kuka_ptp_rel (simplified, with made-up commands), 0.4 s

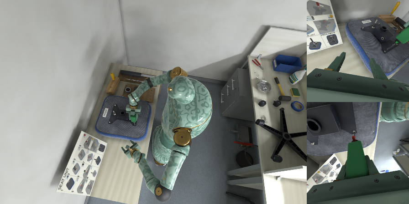R joints 46 18 -51 115 97 -119 27, 383 6 239, 4 43 -90, -100 8 0, 42. L joints 80 71 -114 124 26 -19 -128, 420 208 185, 52 -56 -64, -74 -67 -1, 72. Torso joints 393. Base. Camera 263 524 1517, -3 -47 -88, -100 -2 4

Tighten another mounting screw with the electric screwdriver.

R: PTP_REL {A1 5.02, A2 -1.13, A3 1.34, A4 -7.01, A5 3.97, A6 0.01, A7 -4.15}
R: GRIP(33.2)
L: PTP_REL {A1 -0.04, A2 -0.16, A3 -0.03, A4 -0.26, A5 0.00, A6 0.16, A7 -0.02}
